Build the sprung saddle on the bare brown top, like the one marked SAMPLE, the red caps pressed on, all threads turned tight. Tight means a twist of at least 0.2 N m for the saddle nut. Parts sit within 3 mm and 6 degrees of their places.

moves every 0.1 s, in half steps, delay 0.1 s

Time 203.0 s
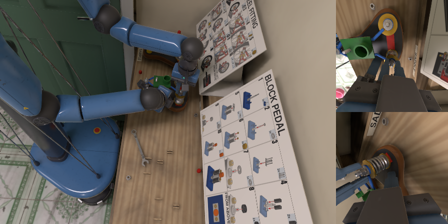C559 R524703389534576555460565435000e428647336 L536688387501600500600499492018e463635421

L500500502500382502500
L502500500500382502500
L502500500500390500490
L500500500500432500500
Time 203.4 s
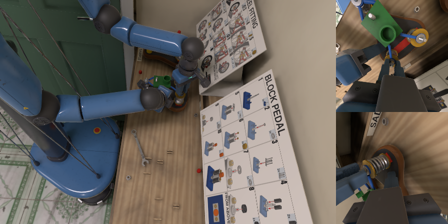C559 R524703389534576555460565435000e428647336 L536688388500600500570500571018e463635421

L500500500500476500500
hold
hold
hold
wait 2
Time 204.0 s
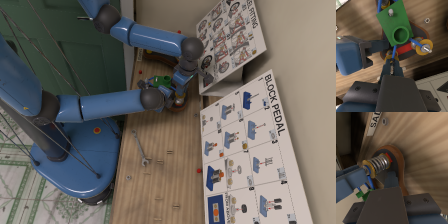C559 R524703389534576555460565435000e428647336 L536688387500600500562500578012e463635421

L502500500500550500500
L502500500500598498500
L502500500500616498500
L502500502500618500500
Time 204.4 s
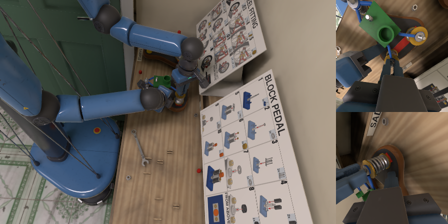C559 R524703389534576555460565435000e428647336 L536688387500600500595500531012e463635421

L502500502500618500500
L502500502500618498500
L502500502502618498500
L502500502502618500500
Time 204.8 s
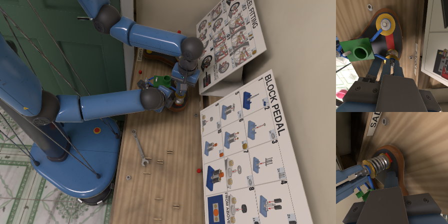C559 R524703389534576555460565435000e428647336 L536688387500600500584499445012e463635421

L502500500500618500500
L502502500500618498500
L502502502500618498500
L502502502500618500500
